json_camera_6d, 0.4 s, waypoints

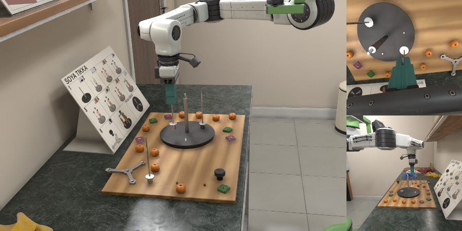R -6 -51 1347, 6 91 40, -15 41 -90, 3. Base. Camera 1494, -6 -91 -41
{"arm": {"position": [-0.006, -0.051, 1.347], "rotation": [0.987, 0.007, -0.163, -0.152, 0.407, -0.901], "gripper": 0.003}, "base": [0.000, 0.000, 0.000]}

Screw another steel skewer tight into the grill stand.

{"arm": {"position": [-0.009, -0.082, 1.416], "rotation": [0.973, -0.147, 0.179, 0.223, 0.383, -0.896], "gripper": 0.000}, "base": [0.000, 0.000, 0.000]}
